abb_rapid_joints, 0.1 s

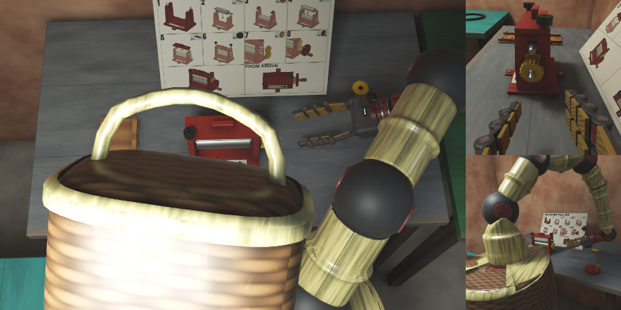R joints 47 41 37 81 51 78 12, 469 -163 75, 21 89 -41, 98 -19 8, 58. Torso joints 256. Base. Camera -95 162 1414, 37 -10 -92, -25 -97 0
MoveAbsJ [47.0,40.9,37.3,81.3,50.6,78.1,12.4], vmax, fine, tool0;
g_MoveTo 58.1;
Set_torso [255.9];
Set_base [0.0,0.0,0.0];

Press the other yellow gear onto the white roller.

MoveAbsJ [46.0,37.0,35.9,82.1,47.0,71.5,17.0], vmax, fine, tool0;
